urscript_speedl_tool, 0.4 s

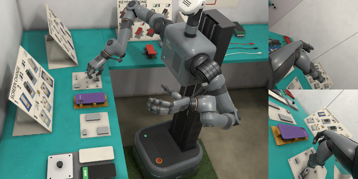R -167 1082 1260, -27 96 -10, -69 -26 -68, 22, tips 17 18 109, 26 70 107, 6 43 73, -13 40 65. L 155 784 825, -86 -10 50, 50 1 87, 96, tips 17 13 122, 29 -106 124, 6 -107 125, -18 -107 121. Base. Camera 1164, 5 68 73, 100 -7 0

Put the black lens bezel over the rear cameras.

speedl(in_tool([-0.037, -0.042, 0.001, 0.24, 0.00, 0.65]), a=5) # right
rq_move(191) # right
set_thumb([0.000, -0.007, -0.001]) # right
set_index([0.002, 0.015, 0.005]) # right
set_middle([0.000, 0.000, 0.005]) # right
set_ring([0.000, 0.000, 0.005]) # right
speedl(in_tool([0.000, 0.000, 0.000, 0.00, 0.00, 0.00]), a=5) # left
rq_move(0) # left
set_thumb([0.000, 0.000, 0.000]) # left
set_index([0.000, 0.000, 0.000]) # left
set_middle([0.000, 0.000, 0.000]) # left
set_ring([0.000, 0.000, 0.000]) # left
set_base([0.000, 0.000, 0.000])
